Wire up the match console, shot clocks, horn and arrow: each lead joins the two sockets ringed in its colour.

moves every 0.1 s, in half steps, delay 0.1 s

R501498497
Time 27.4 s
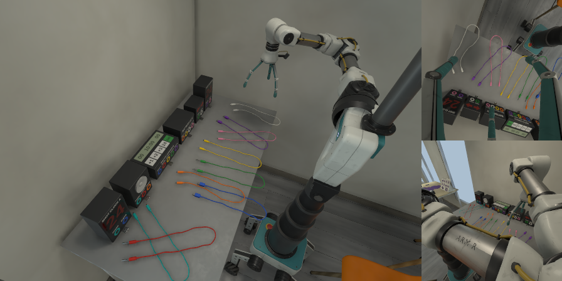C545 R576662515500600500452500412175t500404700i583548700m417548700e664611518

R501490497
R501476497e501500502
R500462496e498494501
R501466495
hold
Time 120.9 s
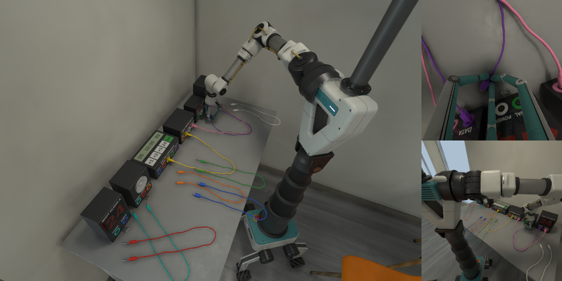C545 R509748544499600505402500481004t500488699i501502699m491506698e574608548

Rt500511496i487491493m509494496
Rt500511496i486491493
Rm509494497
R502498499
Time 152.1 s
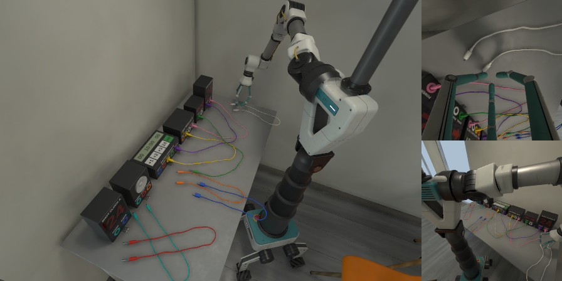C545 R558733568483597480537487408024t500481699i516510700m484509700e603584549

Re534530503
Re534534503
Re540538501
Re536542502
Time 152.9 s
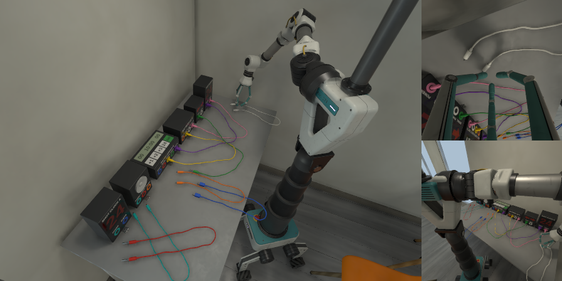C545 R558733568483597480537487408024t500481699i516510700m484509700e617593549

hold
hold
R499512498510500494500
R497528499521500488500
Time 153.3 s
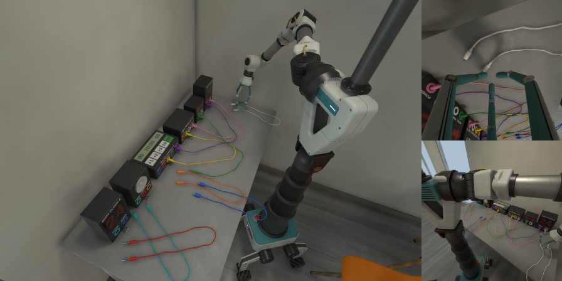C545 R558733568484597480537487408024t500481699i516510700m484509700e618593549

R496540500529500483500
R496544500529500483500
R499544498521500488500
R499542498
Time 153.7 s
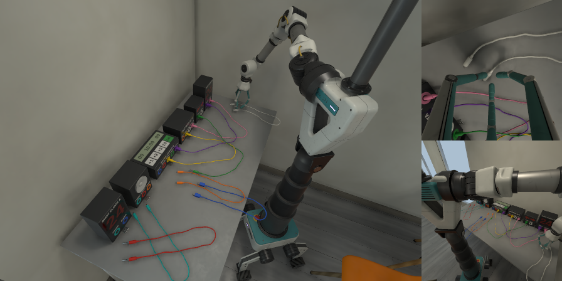C545 R558742570494600497536500407024t500481699i516510700m484509700e602590550

R499532498
R501522497502500499500
R501510497
hold
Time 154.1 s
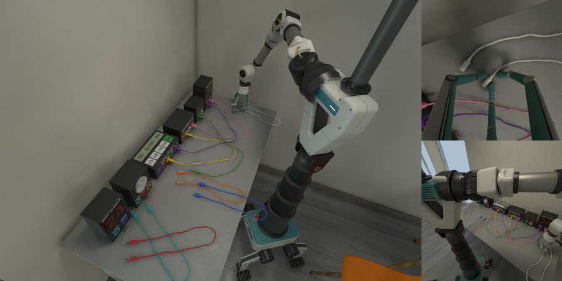C545 R558748570495600499536501407024t500481699i516510700m484509700e598594551

hold
Rt500503500i498498500m503498500
Rt500505500i496497500m504497500
R498498497t500505500i496497500m505497500
Rt500505500i496497500m505498500
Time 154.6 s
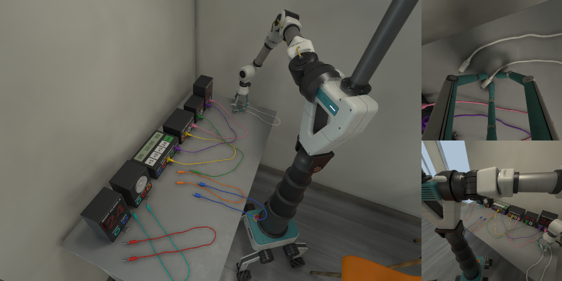C545 R558748570495600499536501407017t500485699i513508700m487507700e598594551

Rt500500499i495497500m501500500
Rt500499500
Ri495497500
Ri495497500
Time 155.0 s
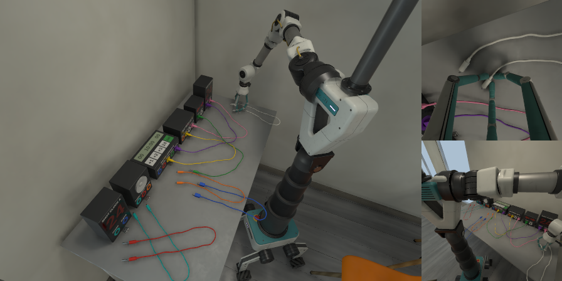C545 R558748570495600499536501407012t500485700i508505700m488507700e598594551

Ri495497500
Ri495497500
Ri495497500
Ri495497500
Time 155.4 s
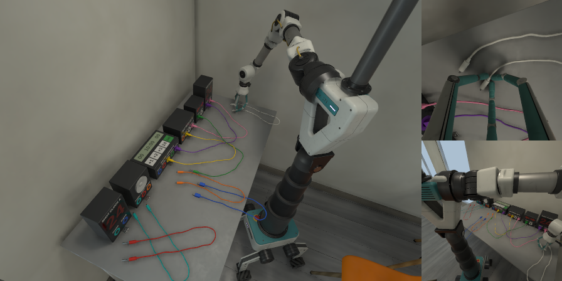C545 R558748570495600499536501407008t500485700i503502700m489507700e598594551

Rt500508498i493496497m508495497
Rt500514495i486491492m516490493
Rt500516494i483490490m518489492
R501498497t500510497i489493495m510494497
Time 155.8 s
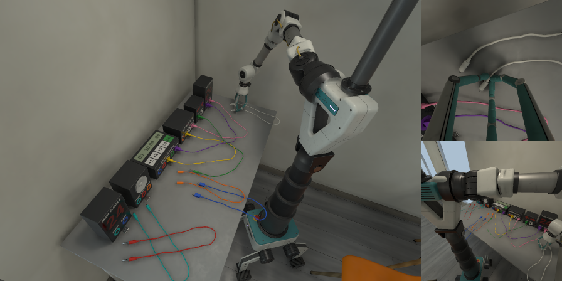C545 R558748570495600499536501407001t500488699i500501699m493504698e598594551

Rt500507498i491494496m507496498
Rt500509497i489493495m509495497
Rt500511496i487492493m512493495
Rt500507498i491494496m508496497
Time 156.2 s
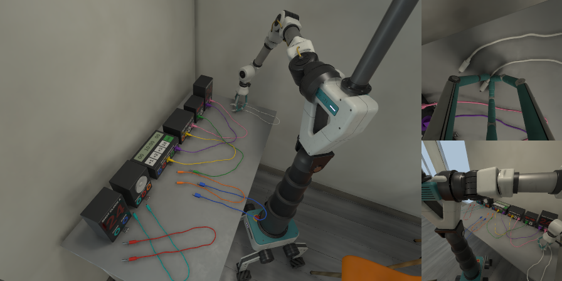C545 R558748570495600499536501407001t500488699i501501699m493504699e598594551

hold
Rt500509497i489493495m509495496
Rt500507498i491494496m507496497
hold
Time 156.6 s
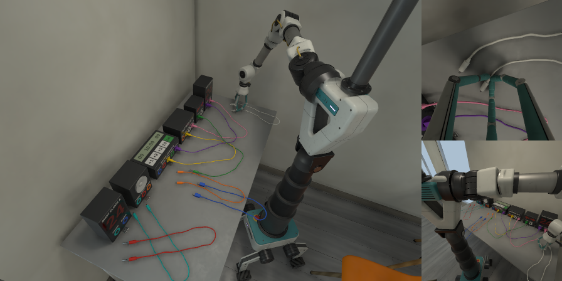C545 R558748570495600499536501407001t500488699i501501699m493504699e598594551

hold
R500484496500502500500t500511496i486491493m512493495
R500466496500504500500t500514495i483489491m516491493e513490499
R497438490500508500500t500515495i482489491m517491493e523466496
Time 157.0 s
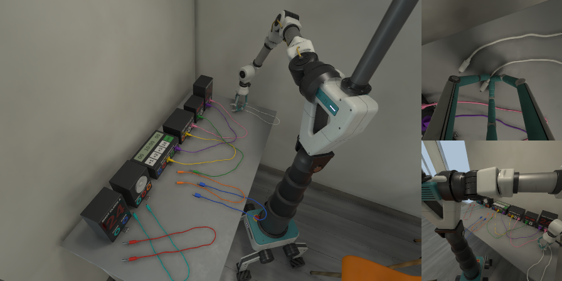C545 R558747570495600499535501406001t500488699i501501699m493504698e599593551

R489420481500512500500t500518493i478487488m520488490
R471426455500518500500t500522491i474484485m524486488
R446446425501520502500t500523491i472483484m526485487
R426468404501520502500t500522491
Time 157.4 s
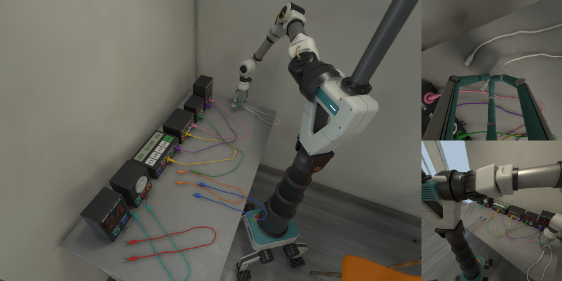C545 R555735566494600499527501404000t500489699i501501699m494503698e599582549

R421478396500520500500
R420484394498520501500e434500495
R420484394498520501500e444510496
R420484394498520501500e452520498
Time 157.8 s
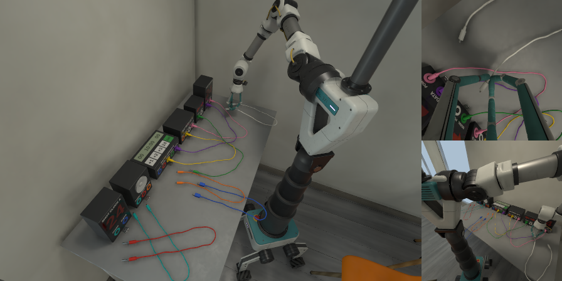C545 R541731548494600501516502401000t500489699i501501699m494503698e586579547

R422484393498522501500e459528501
R422484393498522501500
R422484393500522500500
R423484395501520502500
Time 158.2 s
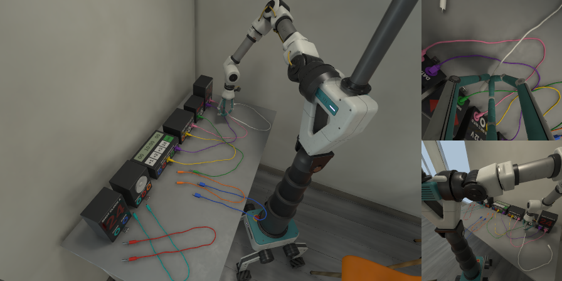C545 R526729529493600501503501400000t500489699i501501699m494503698e579584548

R423484395501520502500
R423484395501520502500
R422486397500520500500
R419504415501522502500
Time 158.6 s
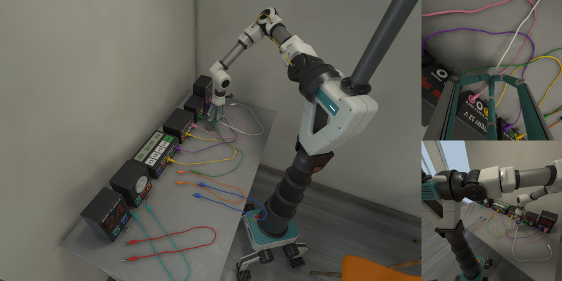C545 R512726511493600502491501400000t500489699i501501699m494503698e573599548

R416526438499522503500
R424552471499520503500
R435564497499518503500
R452562513501512502500
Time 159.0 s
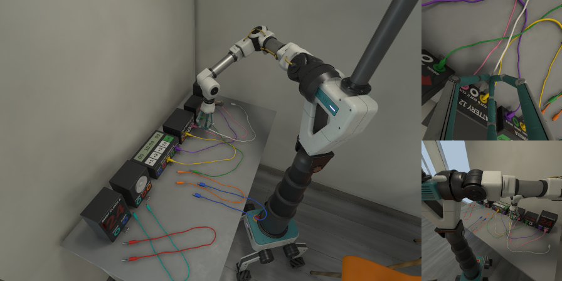C545 R499731501493600502479501402000t500489699i501501699m494503698e567615546

R464550514501508502500
R480530510
hold
hold
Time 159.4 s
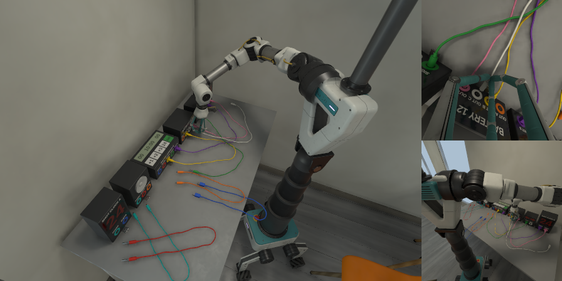C545 R491741504492600503473501404000t500489699i501501699m494503698e563625542

R503496498
hold
hold
hold
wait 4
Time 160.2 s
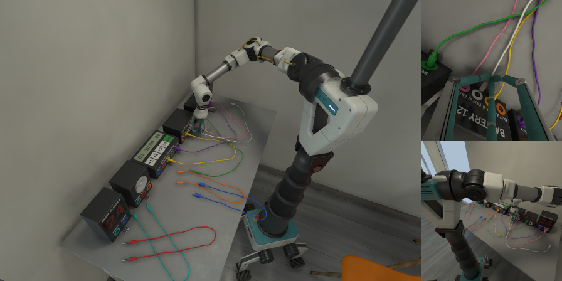C545 R491741504492600503473501404000t500489699i501501699m494503698e563625542

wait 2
R495498499500506500500
R488500500501510502500
R484500500
R488500503
R492498502
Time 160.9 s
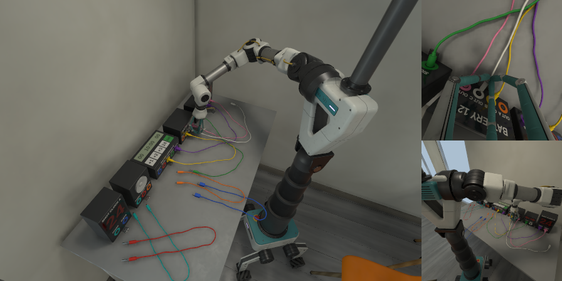C545 R488741504492600504469501405000t500489699i501501699m494503698e562627541

R494498501
R492496502
R492496502
hold
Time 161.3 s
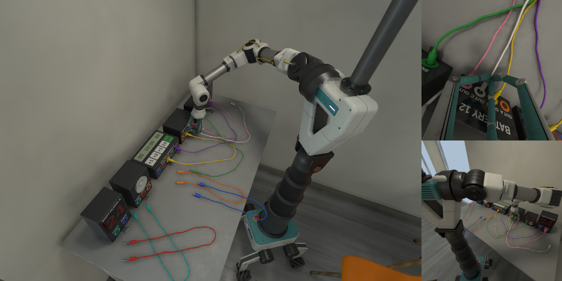C545 R487741505492600504469501405000t500488699i501501699m494503698e562627541

R496496500t500526489i468481480m529484484
Rt500529487i465479477m532482481
Rt500532485i462477474m535480478
Rm535480479
hold
